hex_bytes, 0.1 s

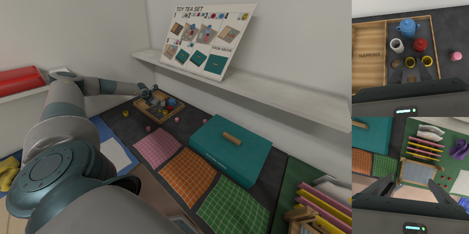R 474 237 -2, 0 100 0, 79 0 -62, 128. L -127 584 742, 32 87 38, 78 -1 -63, 42. Base. Head 38 42. Camera 1384, 0 67 74, 100 0 0

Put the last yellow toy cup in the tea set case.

800800800800800800000812801771800800800AC1800800800800800
